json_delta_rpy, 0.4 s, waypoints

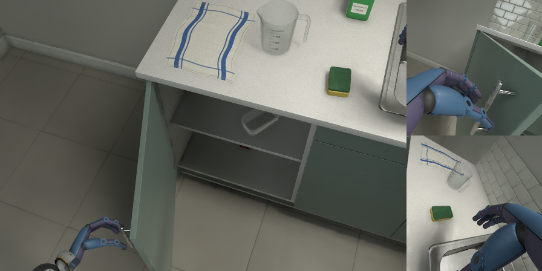R 775 -241 632, 0 0 -100, 100 0 0, 116, tips 15 -27 139, 23 111 142, 6 111 142, -11 111 137. L 819 643 251, -14 -86 -49, -99 16 0, 43, tips 15 -11 144, 23 -69 142, 6 -69 142, -11 -71 137. Camera 307 515 1449, 51 -17 -84, -41 -91 -6

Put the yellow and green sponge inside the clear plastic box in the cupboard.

{"right": {"position": {"x": 0.5, "y": -0.7, "z": -0.3}, "rotation": {"roll": 0.0, "pitch": 0.0, "yaw": -0.1}}, "left": {"position": {"x": 4.1, "y": 37.9, "z": 43.6}, "rotation": {"roll": 0.0, "pitch": -0.1, "yaw": 0.1}, "grip": 0.34, "thumb": {"thumb_x": 0.1, "thumb_y": -1.7, "thumb_z": -0.1}, "index": {"index_x": -0.5, "index_y": 0.6, "index_z": -0.2}, "middle": {"middle_x": 0.0, "middle_y": -0.4, "middle_z": -0.3}, "ring": {"ring_x": -0.5, "ring_y": 1.0, "ring_z": 0.0}}}
